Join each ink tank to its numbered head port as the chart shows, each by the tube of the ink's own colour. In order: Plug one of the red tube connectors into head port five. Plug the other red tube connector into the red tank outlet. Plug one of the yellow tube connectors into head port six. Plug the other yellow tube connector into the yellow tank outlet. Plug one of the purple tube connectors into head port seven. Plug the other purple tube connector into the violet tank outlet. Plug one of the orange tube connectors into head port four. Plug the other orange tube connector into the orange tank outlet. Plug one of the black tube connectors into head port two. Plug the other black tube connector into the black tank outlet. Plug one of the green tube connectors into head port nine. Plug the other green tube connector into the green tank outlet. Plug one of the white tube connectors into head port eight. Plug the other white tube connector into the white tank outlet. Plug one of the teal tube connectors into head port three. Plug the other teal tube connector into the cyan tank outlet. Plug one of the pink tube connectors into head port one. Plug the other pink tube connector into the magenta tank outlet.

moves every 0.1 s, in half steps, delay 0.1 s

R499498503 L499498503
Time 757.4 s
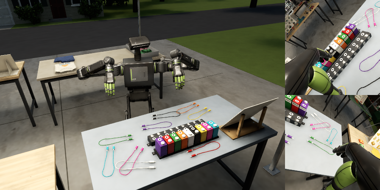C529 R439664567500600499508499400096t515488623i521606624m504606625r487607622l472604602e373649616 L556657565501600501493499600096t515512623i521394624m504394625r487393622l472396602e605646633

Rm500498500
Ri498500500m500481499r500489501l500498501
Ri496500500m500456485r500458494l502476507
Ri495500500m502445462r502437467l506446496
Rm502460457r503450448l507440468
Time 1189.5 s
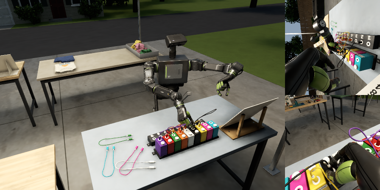C529 R576699501563573474462500408002t515535624i515562625m507544574r490540566l479539559e509671599 L634666536494571430600500492013t515473624i515433625m506456574r490460566l478461560e681658631

hold
Rt500500499i500499500
Rt500507498i501493498m500500499r500500499l500500499
Rt501512496i502487496m500500497r500500497l500500497
Rt501515495i502485495
Rm500500497r500500497l501500497
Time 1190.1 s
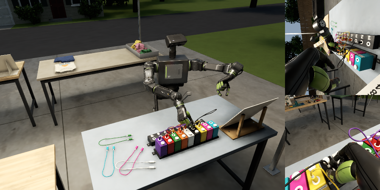C529 R576699501563573474462500408000t515537624i516560625m507544573r490540565l479539558e509671599 L634666536494571430600500492013t515473624i515433625m506456574r490460566l478461560e681658631

Rm500500497r500500497l501501498
Rm500500497r500500497l501501498
Rm500500497r500500497l500500498
hold
Rm500500497r500500497l500500498
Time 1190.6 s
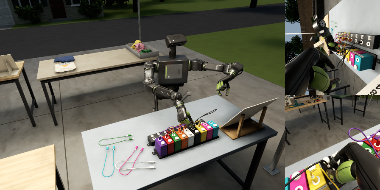C529 R576699501563573474462500408000t515538624i516559625m507544568r491540560l479540554e509671599 L634666536494571430600500492013t515473624i515433625m506456574r490460566l478461560e681658631

hold
Rm500500497r499501498l500501498
hold
Rm500501498r500501499l500501499
hold
R498496505m500501499r500502499l500501499
hold
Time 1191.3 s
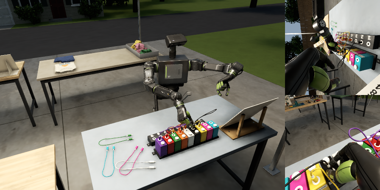C529 R576699501563573474462500408000t515538624i516559625m507545563r490541557l478541551e509671599 L634666536494571430600500492013t515473624i515433625m506456574r490460566l478461560e681658631

hold
hold
hold
hold
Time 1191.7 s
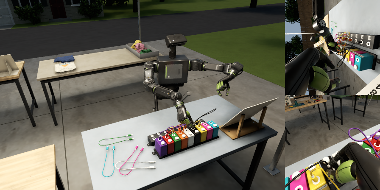C529 R576699501563573474462500408000t515538624i516559625m507545563r490542556l478542551e509671599 L634666536494571430600500492013t515473624i515433625m506456574r490460566l478461560e681658631

Rt502510497i502489497r500501500
Rt501503499i501496499r500501500
Rt500499500i500501500r500499500
Rt500497500i500503500r500499500
Rt500497500i499503500
hold
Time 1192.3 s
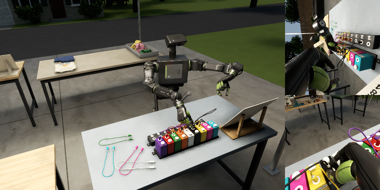C529 R576699501563573474462500408003t514536624i516562626m507545563r490542556l478542550e509671599 L634666536494571430600500492013t515473624i515433625m506456574r490460566l478461560e681658631

Rt500497500m500500502r500500501l500499501
Rt500497500m500501504r500498503l500499503
Rm500499505r500499506l501497504
R501498502m499498507l501498505
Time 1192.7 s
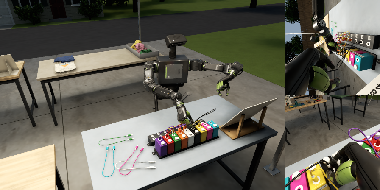C529 R576699501563573474462500408007t514532624i515564626m507545565r490541557l478541552e509671599 L634666536494571430600500492013t515473624i515433625m506456574r490460566l478461560e681658631

R503498501t501499500r500500503
Rm499500505r500500502
Rm500500502r500500502l500500502
Rm500500502
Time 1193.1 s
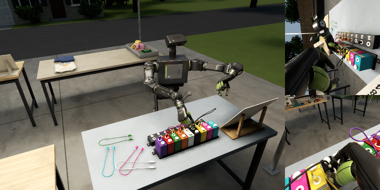C529 R576699501563573474462500408007t515531624i515564626m506543572r490540563l479539556e510671599 L634666536494571430600500492013t515473624i515433625m506456574r490460566l478461560e681658631

Rr500500502l500500502
Rt500503501i501493500r500500502l500500502
hold
Rt500504500i501493499
Rt500506499i500499499
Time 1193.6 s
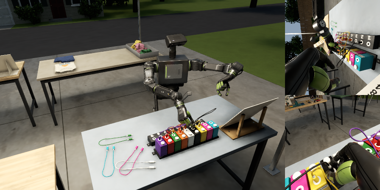C529 R576699501563573474462500408003t515533625i516560626m506543574r490541566l478539559e510671599 L634666536494571430600500492013t515473624i515433625m506456574r490460566l478461560e681658631

Rt501505498i501494498
Rt501511497i502488496m500500498r500500498l501501498
Rt502516494i503481493m500500497r500500497
Rt502517494i503481493m500500497l501500497
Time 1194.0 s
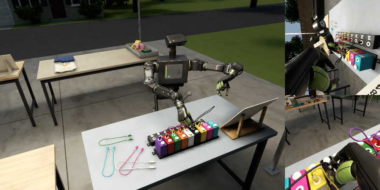C529 R576699501563573474462500408001t515535624i516558626m506543574r490541565l479539559e510671599 L634666536494571430600500492013t515473624i515433625m506456574r490460566l478461560e681658631

Rm500500497r500500497l500500497
Rm500500497r500500497
Rm500500497l500500498
Rm500500497r499500497l501501498
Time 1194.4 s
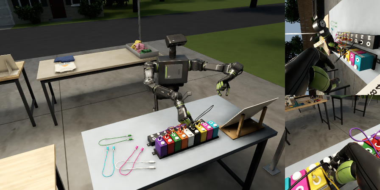C529 R576699501563573474462500408000t514535624i516557626m506544569r491541561l479540555e510671599 L634666536494571430600500492013t515473624i515433625m506456574r490460566l478461560e681658631

hold
Rm500500497r500501497l500501498
hold
Rt503520492i504478491m500500497r500501498l500501498
R497502503t504530487i506469485m500501498r499501499l500501499
R496506501t504531486i506468484m500501498l500501499
